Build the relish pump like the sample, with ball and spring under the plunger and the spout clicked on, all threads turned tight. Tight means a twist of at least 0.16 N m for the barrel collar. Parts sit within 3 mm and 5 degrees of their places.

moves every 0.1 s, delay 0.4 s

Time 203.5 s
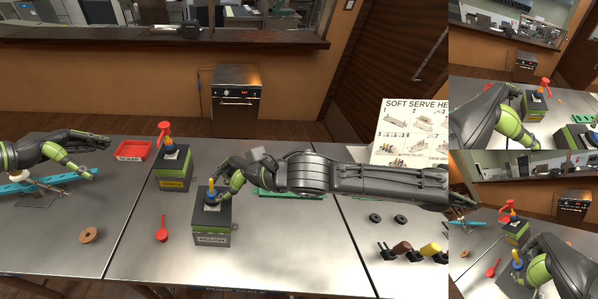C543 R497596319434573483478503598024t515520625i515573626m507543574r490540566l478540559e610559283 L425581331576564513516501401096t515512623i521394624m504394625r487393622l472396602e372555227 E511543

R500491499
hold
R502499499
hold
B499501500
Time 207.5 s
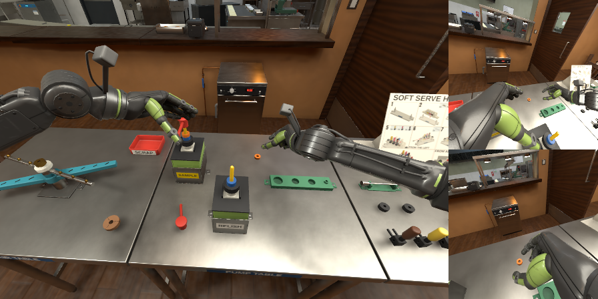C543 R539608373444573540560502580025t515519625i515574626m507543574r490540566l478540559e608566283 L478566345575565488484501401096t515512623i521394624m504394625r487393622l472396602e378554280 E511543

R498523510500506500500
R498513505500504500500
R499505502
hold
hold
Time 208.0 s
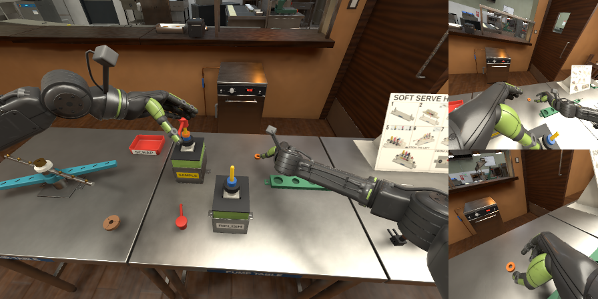C543 R543633386456572553579502562025t515519625i515574626m507543574r490540566l478540559e594580289 L478566345575565489484501401096t515512623i521394624m504394625r487393622l472396602e379554280 E511543

hold
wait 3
R497502501
R494506504
R491512509
R489515512
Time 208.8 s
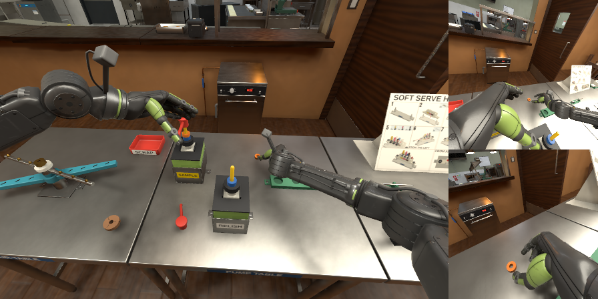C543 R542637388458573555581502559025t515519625i515574626m507543574r490540566l478540559e590583290 L478566345575565489484501401096t515512623i521394624m504394625r487393622l472396602e379554280 E511543

R491513510
R495508506501500499500
R499504501
R500500499500500500500
hold
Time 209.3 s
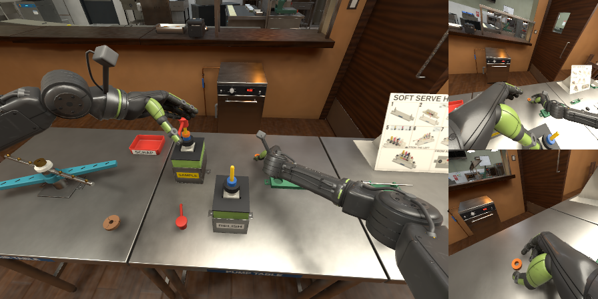C543 R538642392458573555581502559025t515519625i515574626m507543574r490540566l478540559e583585292 L478566345575565489484501401096t515512623i521394624m504394625r487393622l472396602e379554280 E511543

Rt499500499
hold
Rt499500499
hold
hold
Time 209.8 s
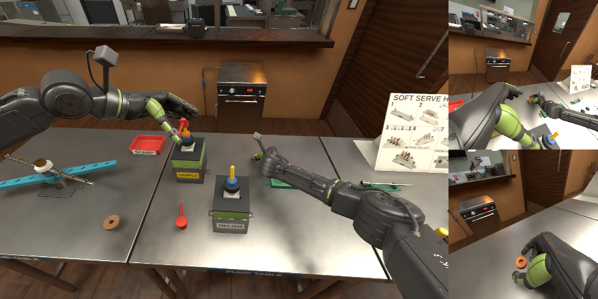C543 R537644394459573555581502559025t516519625i515574626m507543574r490540566l478540559e579587293 L478566345575565489484501401096t515512623i521394624m504394625r487393622l472396602e379554280 E511543

hold
R502500499t500504501i500494500
hold
Ri500493499
R501500499t500505500i500493500
Rt499506500
Rt499506500i500495500
Rt499506500i500493500
Rt499504499i500495499
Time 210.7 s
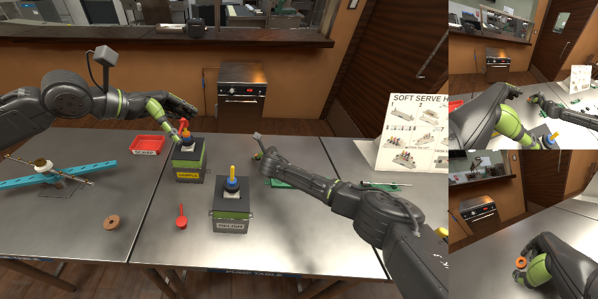C543 R537644394458573555581502559019t516522625i515569626m507543574r490540566l478540559e579587293 L478566345575565489484501401096t515512623i521394624m504394625r487393622l472396602e379554280 E511543

Rt499506498i500494498r500500499
Rt500510497i501491497m500500498r500500497l501500498
Rt500513496i502488496m500500497
Rm500500497r500500497l501500497
Rt500512497i502487496m500500497r500500497
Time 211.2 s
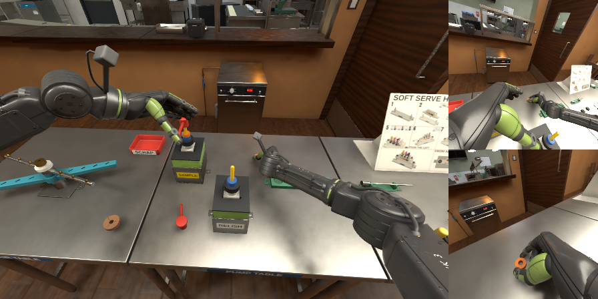C543 R537644394459573555581502559012t516527625i515563626m507543574r490540566l478540559e579587293 L478566345575565489484501401096t515512623i521394624m504394625r487393622l472396602e379554281 E511543

Rm500500497r500500497l501500498
Rm500500497r500500497l500500498
hold
R500499499m500500497r500501497l500500498
R500494499
R500487498m500500497r500501498l500501498
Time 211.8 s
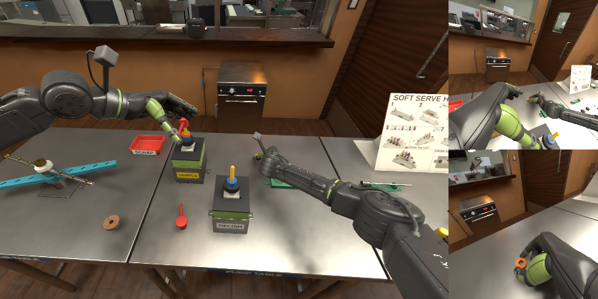C543 R537644394459573555581501559010t516528624i515562626m507543569r490540561l479540555e579587293 L478566345575565489484501401096t515512623i521394624m504394625r487393622l472396602e379554280 E511543

R500474495501498500500t500509498i501491498m500501497r500501498e513486501
R498465490500495500500t500506499i501494499m500501499r500502499l500501499e521480500
R494457480500491500500t500507499r500502500l500501500e528477497
R489454471500488500500t500508498i501492497m500500501e532477493
R486453466500486500500t501509498i502491497e531476491
R484455463499484500500t501511498i502490497e529475490
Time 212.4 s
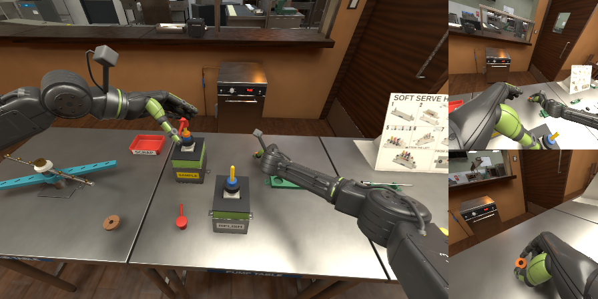C543 R536639393458573555580501560010t516528624i515562626m507544564r490541557l478541552e582584293 L478566345575565489484501401096t515512623i521394624m504394625r487393622l472396602e379554280 E511543

R483456461500482501500t501512497i502489497m500501499r499501499l500500499e528475488
R483459460500481501500t501513497i501488497e524477488
R483459460500480500500i501488496e521476488
R482459460500480500500r500500499e518473489
R481459459499481501500m499500499
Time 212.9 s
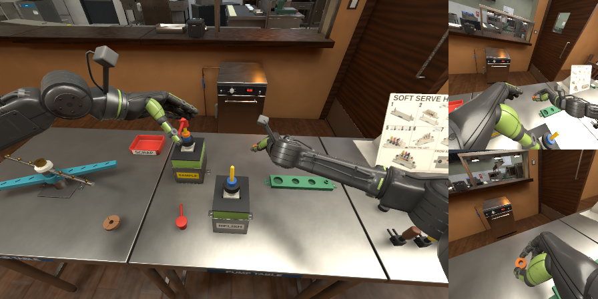C543 R530615378447573544565501576011t516527625i516562625m507544564r490542557l478541552e598571289 L478566345575565489484501401096t515512623i521394624m504394625r487393622l472396602e379554280 E511543

R481461458499482501500
R481462459500483500500
R481465460500484500500e506476493
R484471464500487500500
R486480468500490501500
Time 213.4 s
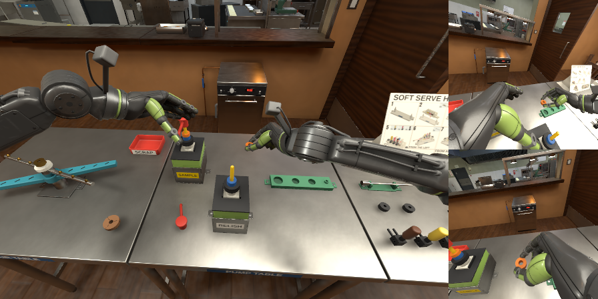C543 R520593355435573523535502594011t516528625i515562625m507545563r490543556l478541551e610557283 L478566345575565489484501401096t515512623i521394624m504394625r487393622l472396602e379554280 E511543

R487494472500492501500t500511497i501490497
R490506477499494500500t500507498i501493498
R494512486499496500500t500506499i501494499m500499502r500499501l501500501
R498512494m500499503r500499502l501499502
R500507498r500499503
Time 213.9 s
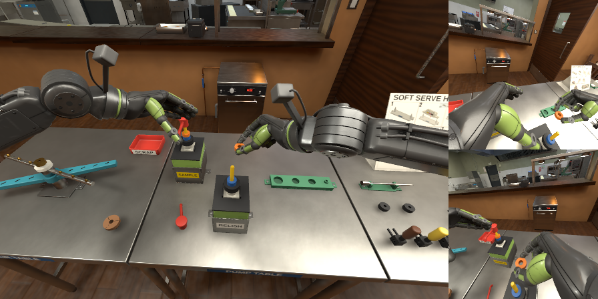C543 R510577334431573506509501600011t516528625i515562625m506545563r490543556l478541551e613547279 L478566345575565489484501401096t515512623i521394624m504394625r487393622l472396602e379554281 E511543

Rm500500502
hold
hold
hold
hold
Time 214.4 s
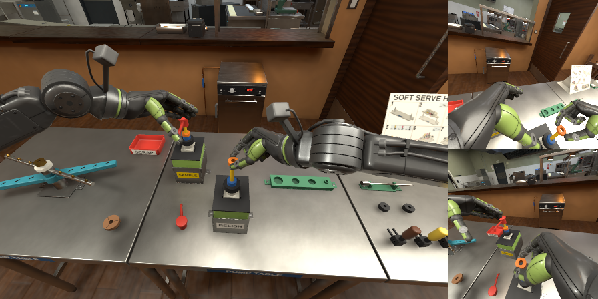C543 R507582328431573501503502600011t516527625i515563626m506544565r490542558l478541553e613551279 L478566345575565489484501401096t515512623i521394624m504394625r487393622l472396602e379554281 E511543

hold
R500502498
R499506498
R500508498501500499500
R501508498
R501513498500500500500e501506500
R501518499e500509501
R501521499 Le500499500
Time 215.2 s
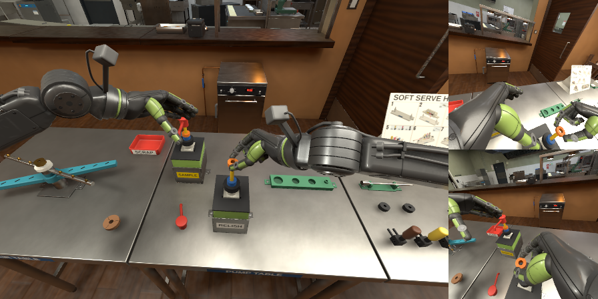C543 R507584328431573501503502600011t516527625i515563626m506544566r490542559l478540553e613552280 L478566345575565489484501401096t515512623i521394624m504394625r487393622l472396602e379554281 E511543

R501522498
R501514499
R501509499
R501504499
hold
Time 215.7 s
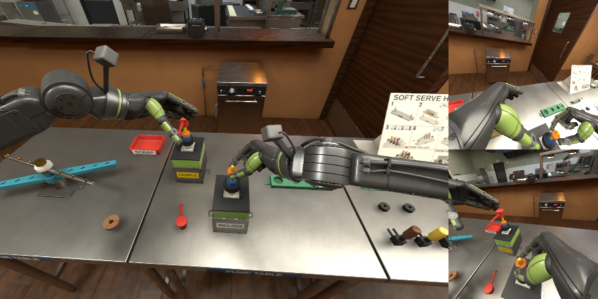C543 R507592328432573501503502600011t516527625i515563626m506544566r490542559l478540553e613556280 L478566345575565488484501401096t515512623i521394624m504394625r487393622l472396602e379554281 E511543

hold
hold
hold
hold
hold
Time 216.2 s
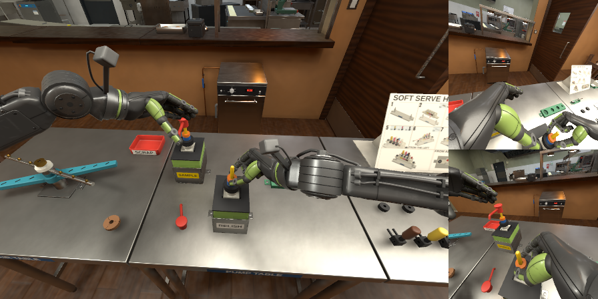C543 R507598328432573501503502600011t516527625i515563626m506544566r490542559l478540553e613560280 L478566345575565489484501401096t515512623i521394624m504394625r487393622l472396602e379554280 E511543

Rt500503499i500497499
Rt500499500i500499500
Rt500498500i500502500
Rt500496500i500504500
Rt500491499i500511499m500500502r500500502l500500502
Rt500494500m500499505r500500503
Rt500497500i500506500m500499505r500501503
Ri500501500m500500505r500500502l500500502
Rt500501500r500500502
Rm500500503r500500502l500500502
Rr500500502
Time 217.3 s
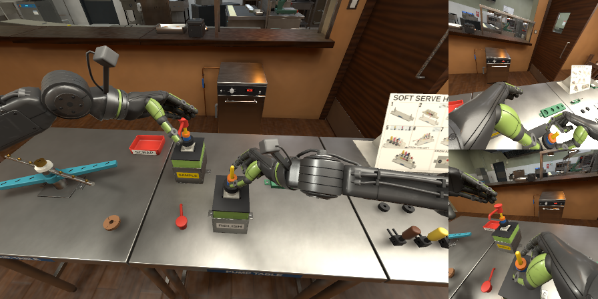C543 R507597328432573501503502600024t516519624i515573625m506544568r490542561l478540555e613560280 L478566345575565489484501401096t515512623i521394624m504394625r487393622l472396602e379554280 E511543

Rm500500501l500500502
Rr500499501
Rl501500501
Rr500499501l501499501
Rr500499501
hold
R500500498
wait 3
